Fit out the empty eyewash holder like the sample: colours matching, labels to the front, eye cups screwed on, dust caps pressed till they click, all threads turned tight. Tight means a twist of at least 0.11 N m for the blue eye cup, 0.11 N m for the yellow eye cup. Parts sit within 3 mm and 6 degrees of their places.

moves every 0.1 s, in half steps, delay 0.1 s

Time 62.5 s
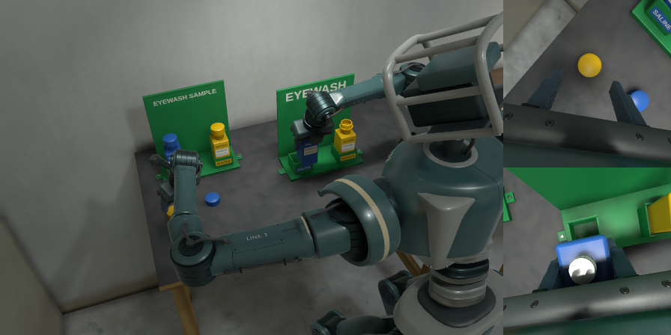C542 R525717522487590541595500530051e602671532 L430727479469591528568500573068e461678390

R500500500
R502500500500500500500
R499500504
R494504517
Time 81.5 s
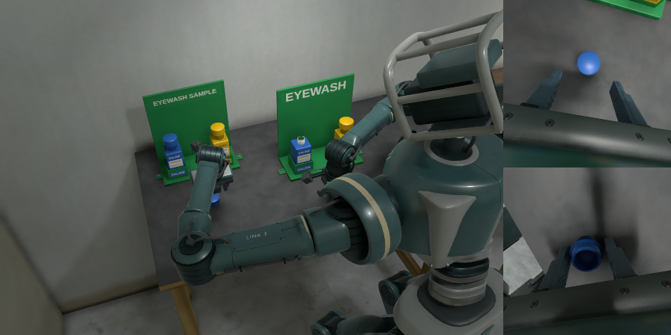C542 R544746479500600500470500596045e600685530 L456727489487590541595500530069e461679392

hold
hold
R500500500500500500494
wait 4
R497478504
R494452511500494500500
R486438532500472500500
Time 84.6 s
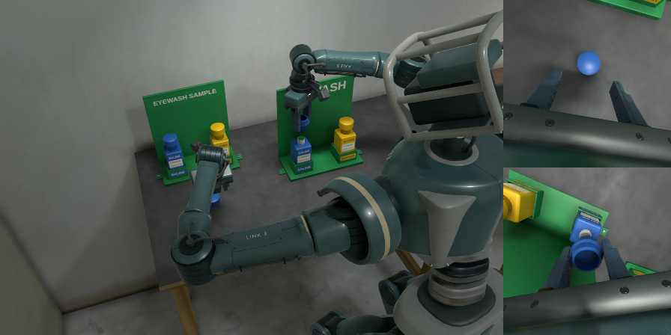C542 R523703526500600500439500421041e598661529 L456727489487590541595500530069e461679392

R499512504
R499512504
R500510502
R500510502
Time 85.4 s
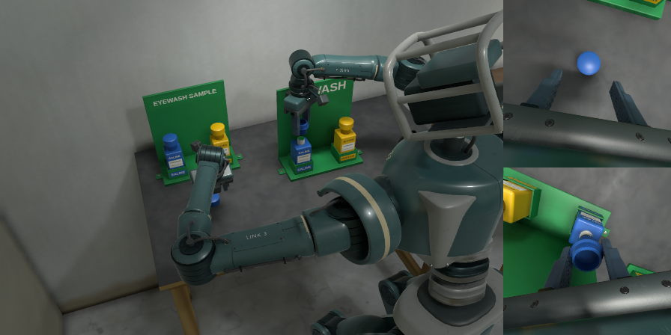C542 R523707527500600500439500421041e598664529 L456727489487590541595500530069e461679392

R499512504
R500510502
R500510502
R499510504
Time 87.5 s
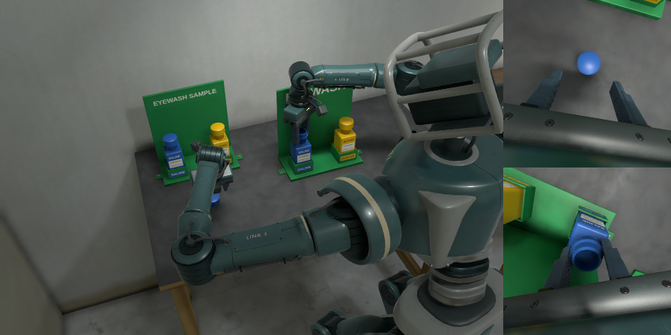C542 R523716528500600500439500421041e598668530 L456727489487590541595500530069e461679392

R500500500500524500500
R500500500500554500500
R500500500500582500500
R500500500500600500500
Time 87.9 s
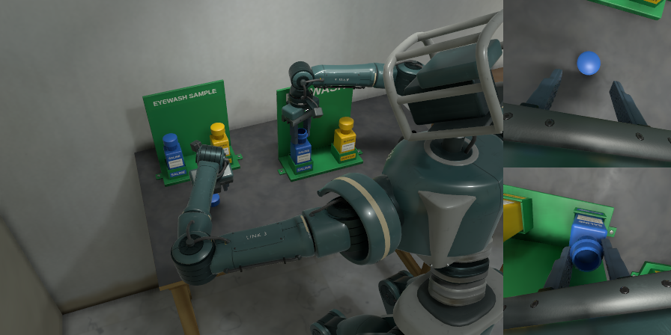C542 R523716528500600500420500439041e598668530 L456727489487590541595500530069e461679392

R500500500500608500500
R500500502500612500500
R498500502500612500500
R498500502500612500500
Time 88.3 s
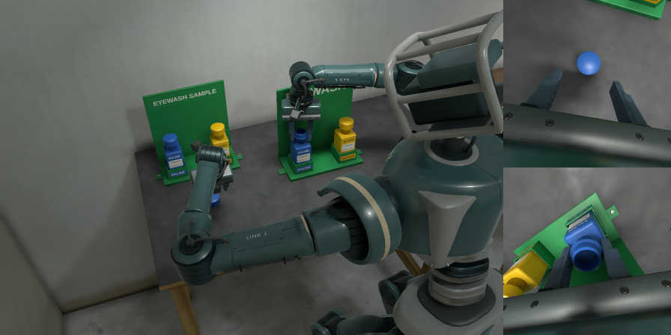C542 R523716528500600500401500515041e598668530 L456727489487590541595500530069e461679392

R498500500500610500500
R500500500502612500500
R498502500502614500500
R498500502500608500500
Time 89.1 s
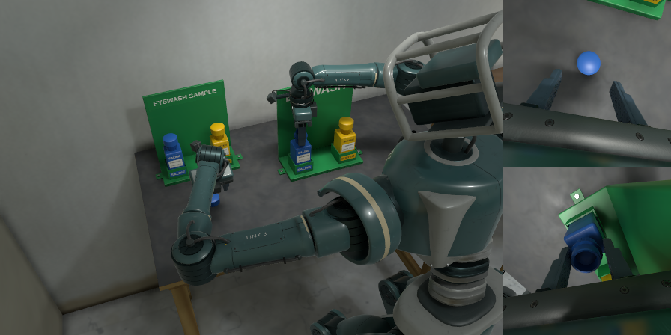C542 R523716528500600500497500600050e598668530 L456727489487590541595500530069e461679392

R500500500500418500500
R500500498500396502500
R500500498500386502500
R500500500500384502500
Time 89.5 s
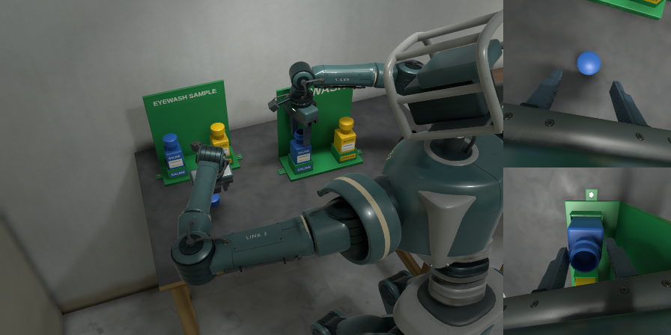C542 R523716528500600500439500579052e598668530 L456727489487590541595500530069e461679392

R500500500502384500500
R500500500500384500500
R500500500500384500500
R500500500500384502500
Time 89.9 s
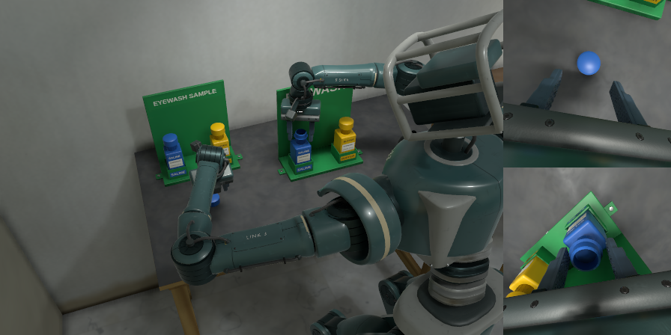C542 R523716528500600500400500506052e598668530 L456727489487590541595500530069e461679392

R500500500500384502500
R500500500500384502500
R500500500500384500500
R500500500500386500500
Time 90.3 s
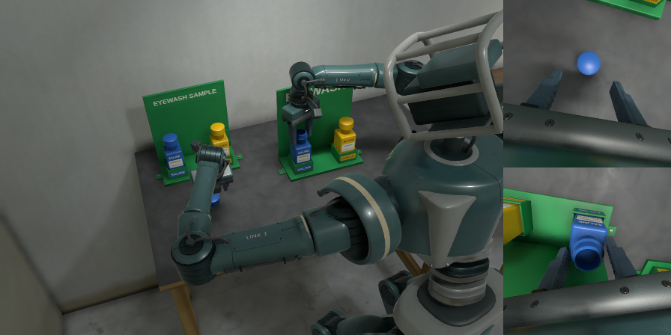C542 R523716528500600500430500429052e598668530 L456727489487590541595500530069e461679392

R500500500500404500500
R500500500500434500484
R500500500500486500500
R500500500500540500500
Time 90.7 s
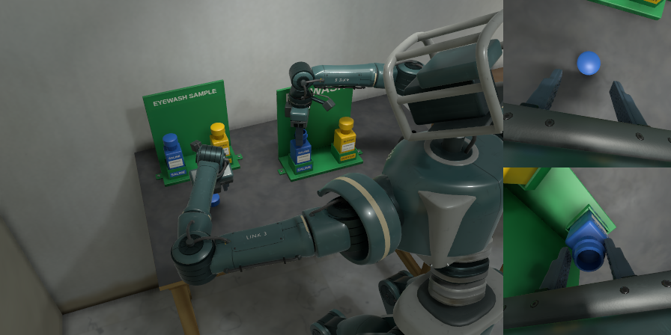C542 R523716528500600500482500402043e598668530 L456727489487590541595500530069e461679392

R500502502500582500500
R500502502500604500500
R500502500500614500494
R500502500500616500500
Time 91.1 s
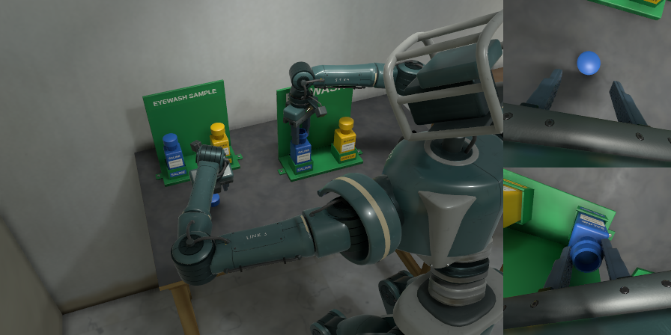C542 R523716528500600500428500430041e598668530 L456727489487590541595500530069e461679392

R500502500500616500500
R498502500500616500500
R498502502500616500500
R498502502500618500500
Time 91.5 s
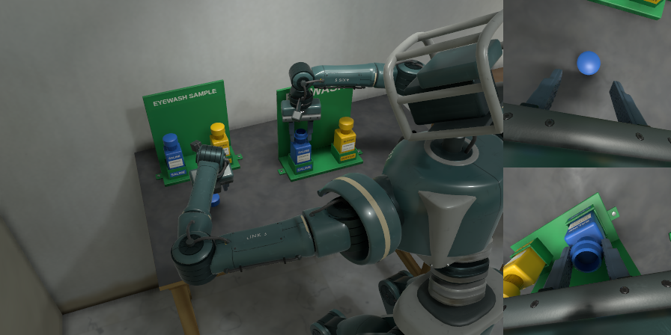C542 R523717528501600500400501509041e598668530 L456727489487590541595500530069e461679392

R498502502500616502500
R498502502502616502500
R500502502502616500500
R500500502502614500500
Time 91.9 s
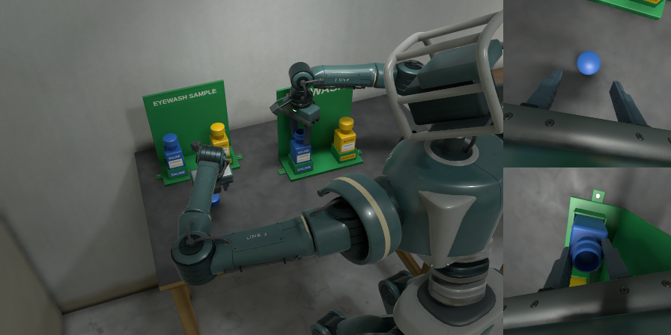C542 R523717528501600499441501581041e598668530 L456727489487590541595500530069e461679392

R499500504502596500500
R499500504502572500500
R500500502502540500500
hold
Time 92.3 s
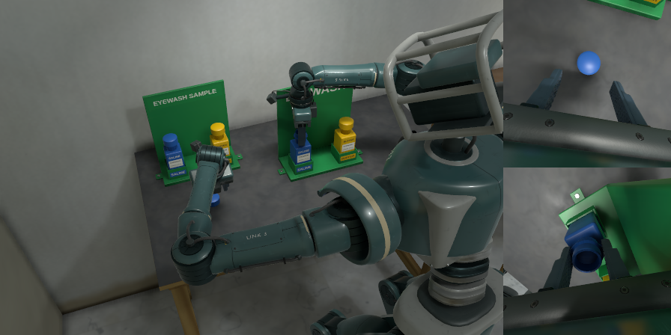C542 R523717528500600499500501600041e598668530 L456727489487590541595500530069e461679392

hold
hold
R499500504502474500511
R499500504502444500500
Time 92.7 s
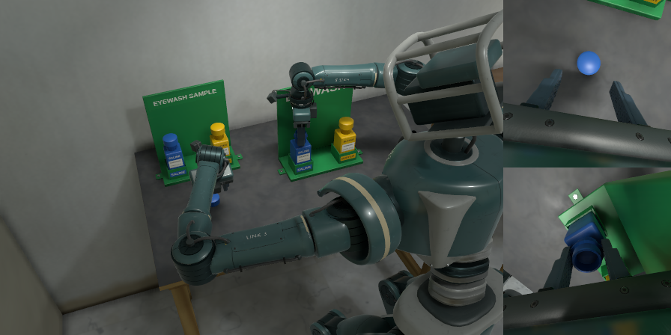C542 R523717528500600499501501600041e598668530 L456727489487590541595500530069e461679392

R500500502500414502500
R500500498500396502500
R500500498500386502500
R500500500500384500500
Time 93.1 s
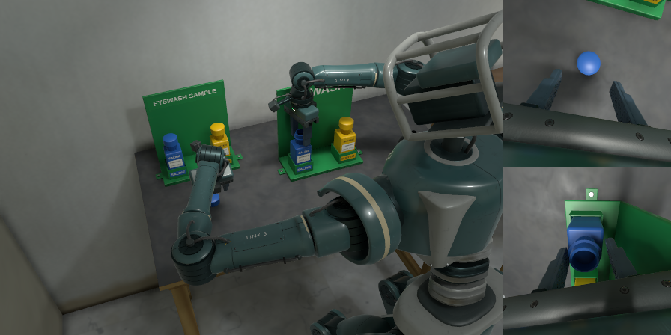C542 R523717528500600500439500579052e598668530 L456727489487590541595500530069e461679392

R500500500500384500500
R500500500500382502500
R500500500500384502500
R500500500500384502500
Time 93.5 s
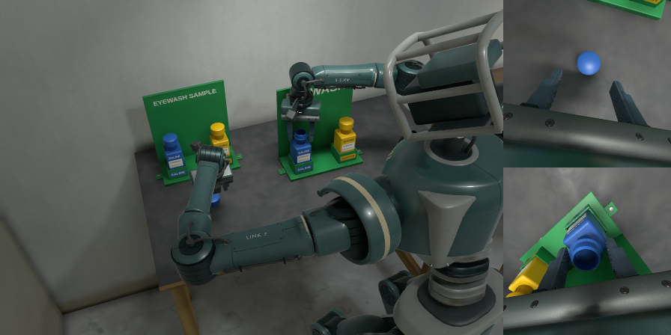C542 R523717528500600500400500506052e598668530 L456727489487590541595500530069e461679392

R498500500500384500500
R500500500500382500500
R500500500500382502500
R500500500500386502500
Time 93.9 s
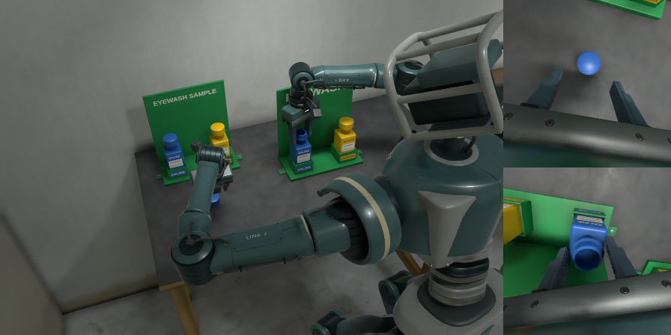C542 R523717528500600500430500429052e598668530 L456727489487590541595500530069e461679392

R500500500500406500500
R500500500500434500485
R500500500500486500500
R500500500500540500500
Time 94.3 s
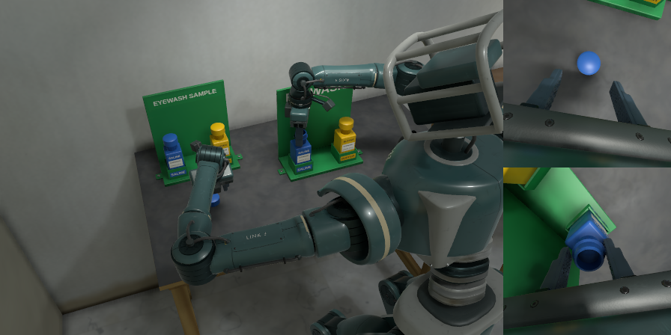C542 R523717528500600500482500402042e598668530 L456727489487590541595500530069e461679392

R500502502500582500500
R500502502500604498500
R500502500500614498494
R500502500500616498500
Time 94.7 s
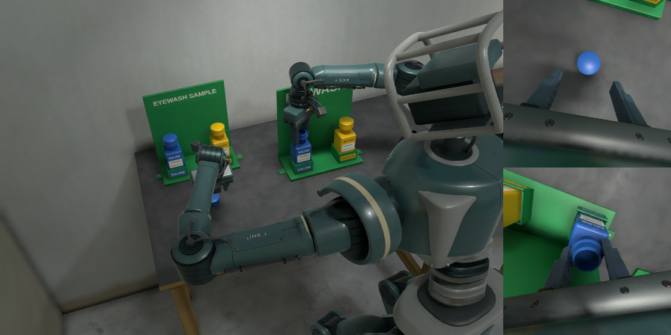C542 R523717528500600500428500430041e598668530 L456727489487590541595500530069e461679392

R500502500500618500500
R500502500500616500500
R500502500500616500500
R500502500500616500500
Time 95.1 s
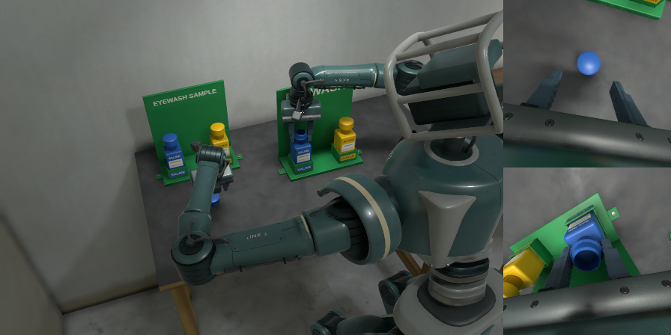C542 R523717528500600500400500509041e598668530 L456727489487590541595500530069e461679392

R498502502500616500500
R498502502500616500500
R498502502502618500500
R498502502502612500500
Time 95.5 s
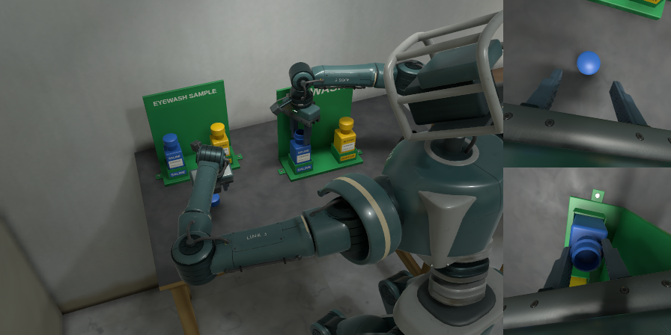C542 R523717528501600499441501581041e598668530 L456727489487590541595500530069e461679392

R498502502502596500500
R498502502502568500511
R498502502502514500500
R500500502500460502500
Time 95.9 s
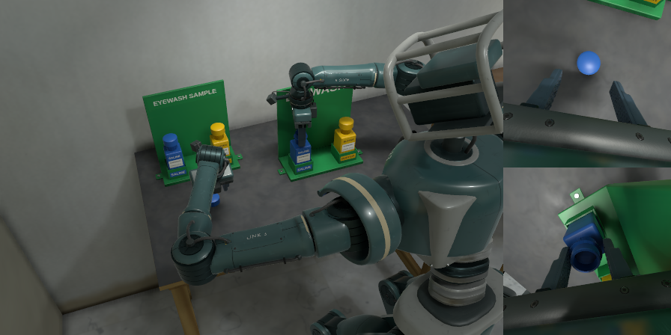C542 R523717528500600500497500600049e598668530 L456727489487590541595500530069e461679392

R500498500500418502500
R500500500500396502500
R500500500500386502500
R500500500500386502500
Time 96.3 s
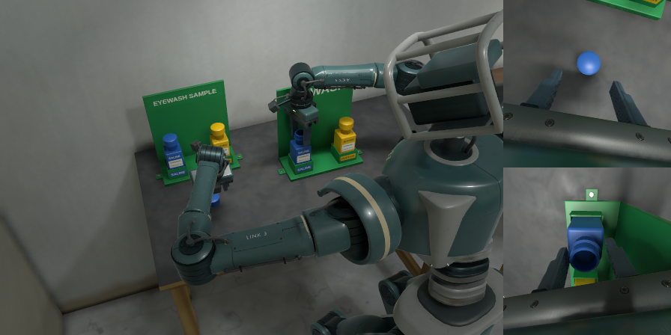C542 R523717528500600500439500580052e598668530 L456727489487590541595500530069e461679392

R500500500500382500500
R500500500500382500500
R500500500500384502500
R500500500500384502500
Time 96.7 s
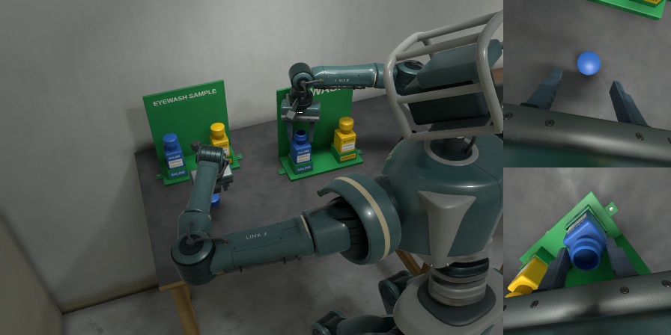C542 R523717528500600500400500506052e598668530 L456727489487590541595500530069e461679392

R500500500500384502500
R500500500500386500500
R500500500500386500500
R500500500500388502500
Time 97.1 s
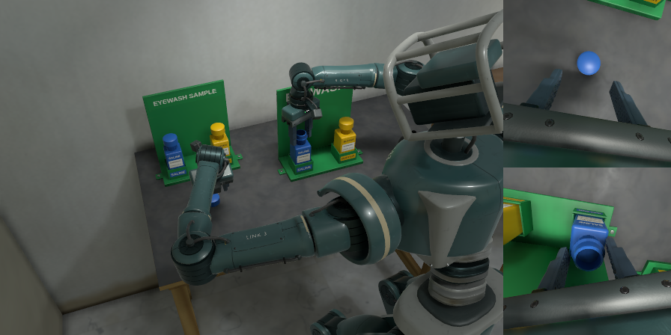C542 R523717528500600500430500429052e598668530 L456727489487590541595500530069e461679392

R500500500500406502500
R500500500500428500500
R500500500500460500500
hold
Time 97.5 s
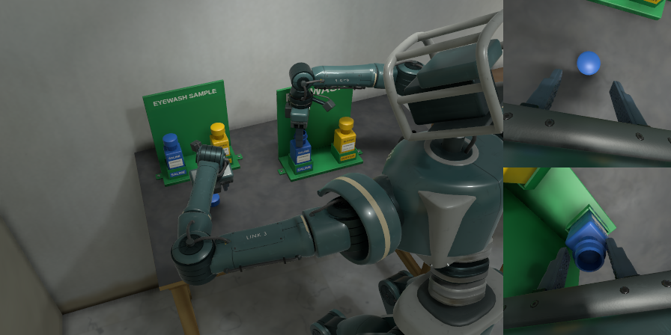C542 R523717528500600500485500401052e598669530 L456727489487590541595500530069e461679392

hold
R500500500500500500500
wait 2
R500500500500526500485
R500500500500556500500
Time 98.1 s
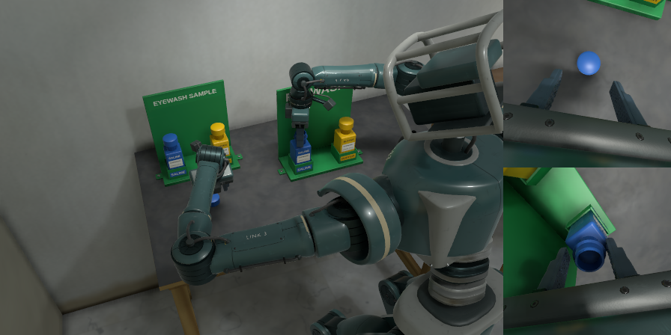C542 R523717528500600500486500401051e598669530 L456727489487590541595500530069e461679392

R500502500500584498500
R500502502500606498500
R500502502500616498500
R500502502500616500494
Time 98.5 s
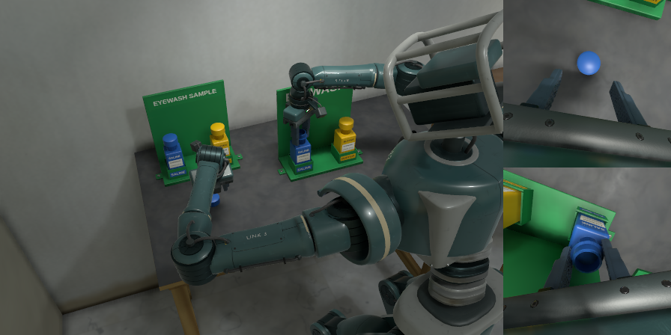C542 R523717528500600500428500431041e598668530 L456727489487590541595500530069e461679392

R500502500502616500500
R500502500502616500500
R500502502500616500500
R500502502500616500500
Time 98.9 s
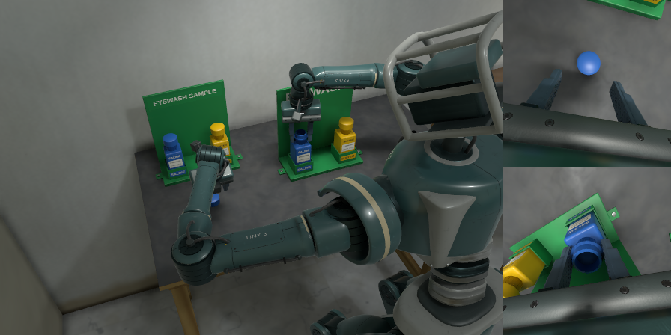C542 R523717528500600500400500509041e598668530 L456727489487590541595500530069e461679392

R498502502500618500500
R498502502502616500500
R498502502502618500500
R498502502502612500500
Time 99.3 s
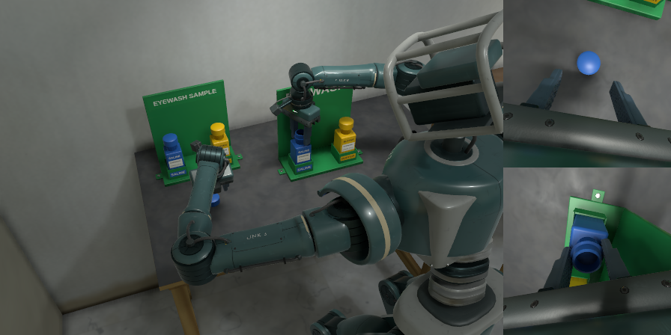C542 R523717528501600500441501581041e598668530 L456727489487590541595500530069e461679392

R498502502502594500500e502506500
R500502502502568500511
R499500504502514500500
R499500504502460502500
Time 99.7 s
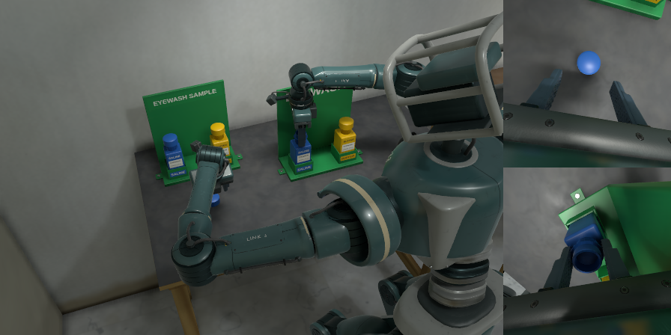C542 R523717528501600500497500600045e598669530 L456727489487590541595500530069e461680392

R500500500500416502500
R500500498500394502500
R500500498500384502500
R500500500500380500500
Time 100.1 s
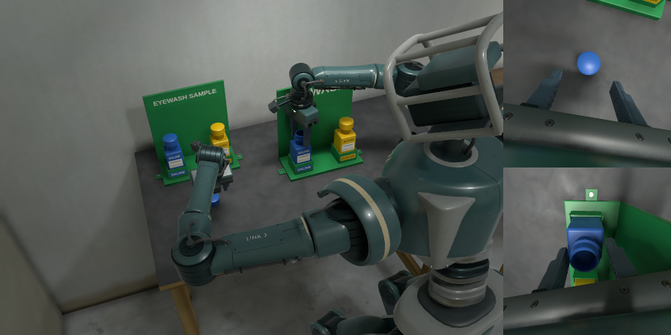C542 R523717528500600500438500579052e598669530 L456727489487590541595500530069e461680392

R500500500500380500500
R500500500500382502500
R500500500500382502500
R500500500500382502500
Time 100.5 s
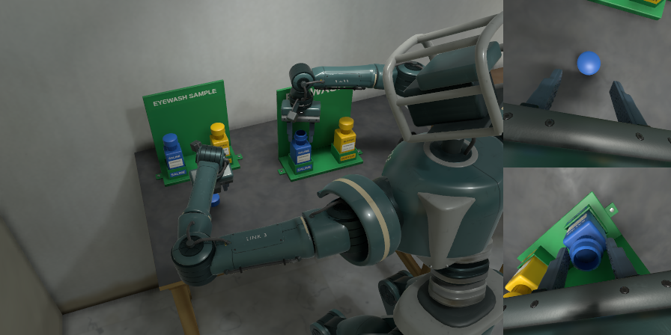C542 R523717528500600500400500503052e598669530 L456727489487590541595500530069e461680392

R498500500500382500500
R500500500500386500500
R500500500500402500500
R500500500500430502485
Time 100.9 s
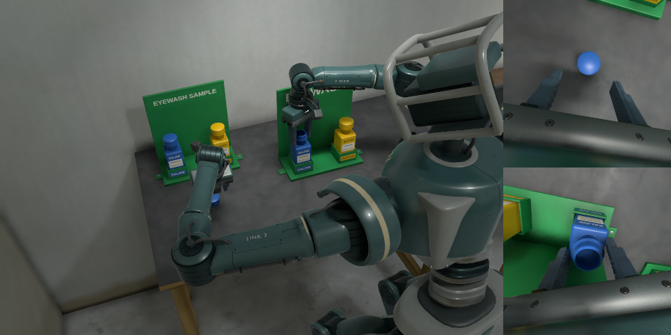C542 R523717528500600500431500427052e598669530 L456727489487590541595500530069e461680392

R500500500500486500500
R500500500500536500500
R500502500500576498500
R500502502500600498500
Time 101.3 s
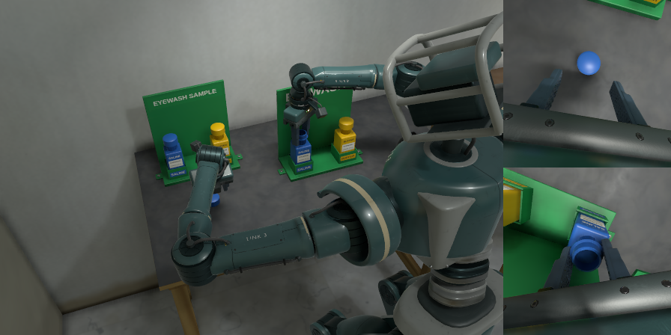C542 R523717528500600500431500427041e598669530 L456727489487590541595500530069e461680392

R500502500500608500494
R500502500500610500500
R500502500500610500500
R500500502500610500500
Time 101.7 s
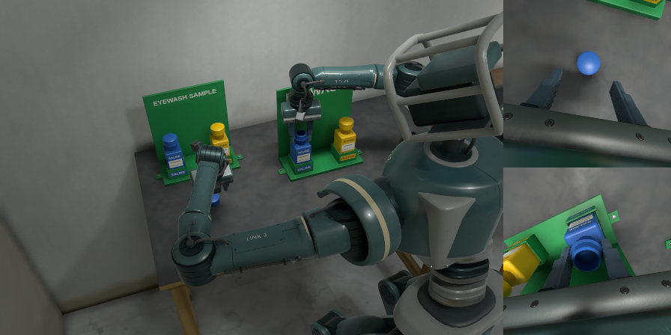C542 R523718528500600500400500498041e598669530 L456727489487590541595500530069e461680392

R500500502500610500500
R498502502500608500500
R498502502502592500500
R498502502500574500500
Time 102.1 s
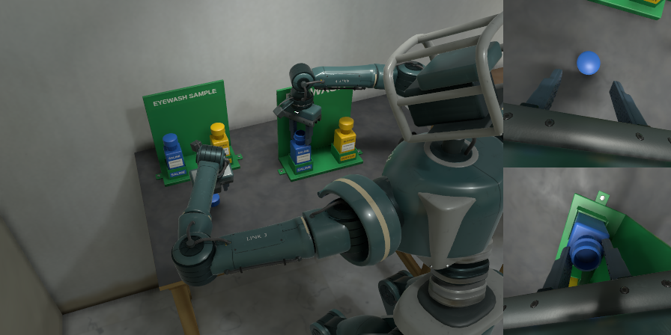C542 R523718528500600500427500568042e598669530 L456727489487590541595500530069e461680392

R498500502500558500500
R496500501500550500500
R496500501502540500504
R496500503502530500500
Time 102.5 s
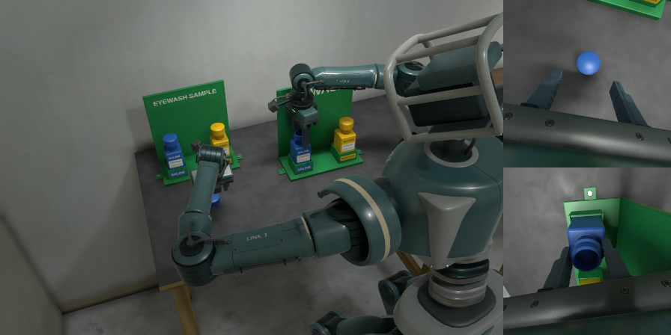C542 R523718528500600500459501591041e598669530 L456727489487590541595500530069e461680392

R497500504500518500500
hold
hold
R497500504500502502504
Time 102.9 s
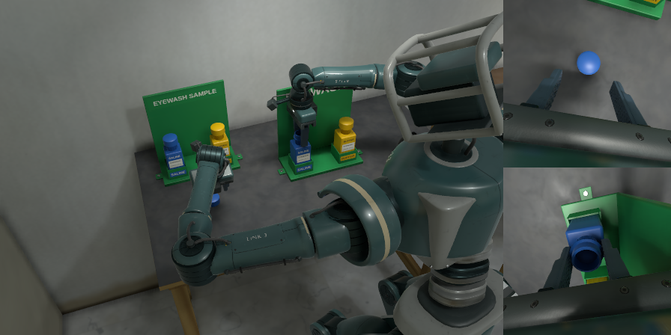C542 R523718528501600500467500594041e598669530 L456727489487590541595500530069e461680392

hold
hold
R500500500500500500500
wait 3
R500500500500500500523
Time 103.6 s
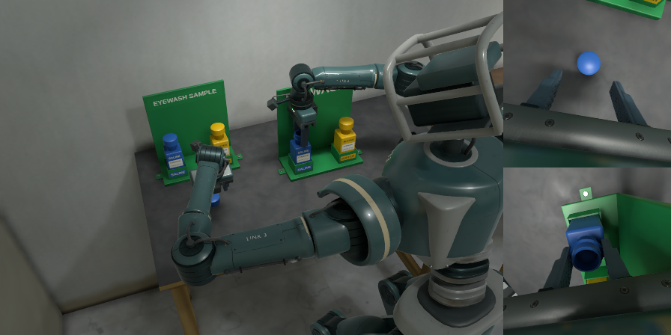C542 R523718528500600500467500594041e598669530 L456727489487590541595500530069e461680392

hold
hold
hold
hold
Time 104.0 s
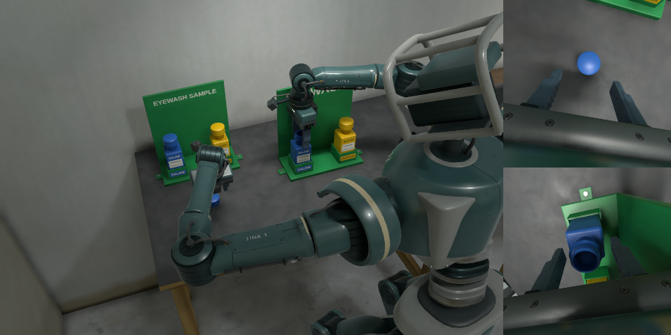C542 R523718528500600500467500595064e599669530 L456727489487590541595500530069e461680392

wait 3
R504476501500502500500 L499516508
R512452502500504502504 L496534518
R533436498499518508500 L495548524
R557434494498534516500 L494550527
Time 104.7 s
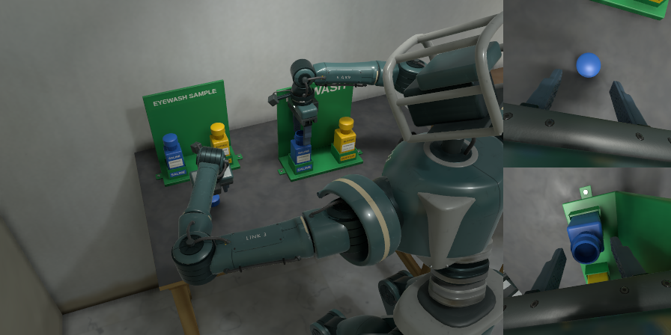C542 R524713528500600500469500595064e600666530 L455731491487591540595500530069e461681393

R576436492497548524500 L495548525
R584448491498558528500 L495538520
R590460492500566530500 L496534516
R594472493504566531500 L496526512500500500464
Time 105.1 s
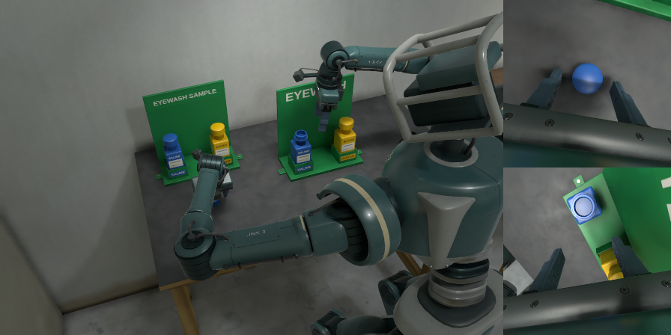C542 R539700527483599501501499600068e621663537 L454741496487591540595500530069e461686399

R593482496506560527500 L497514506
R589490496509552523500 L500504502
R569496495506536515500
R547500496505522509500
